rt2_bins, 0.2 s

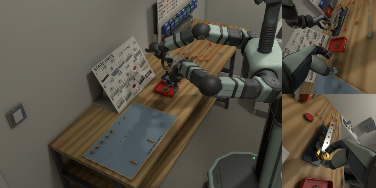R 538 -300 102, 0 0 -100, -75 -67 0, 28, tips 12 19 104, 20 59 105, 5 60 105, -8 35 50. L 497 -23 139, 0 0 -100, -45 89 0, 40, tips 13 -13 105, 20 -65 105, 6 -66 106, -9 -34 55. Base. Camera 479 1378 1203, 11 -78 -62, -99 -9 -7

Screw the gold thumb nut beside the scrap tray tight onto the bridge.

0 127 128 128 129 129 209 163 128 128 128 128 128 128 128 128 128 128 127 130 128 128 128 128 128 128 127 128 128 128 128 128 128 128 128 128 128 128 128 128 128 128
